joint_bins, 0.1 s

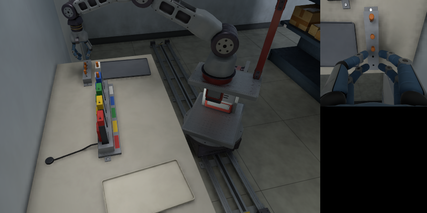R joints 76 58 53 0 69 -23, 472 -723 111, 1 0 -100, 60 -80 0, 22, tips 18 -19 147, 18 19 146, -18 19 147, -18 -18 146. Torso joints 389. Base. Camera 1335 142 744, -68 -31 -66, -42 91 0

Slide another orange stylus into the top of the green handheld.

128 129 128 128 128 128 45 128 128 128 128 128 128 128 128 128 128 128 128 128 128 128 128
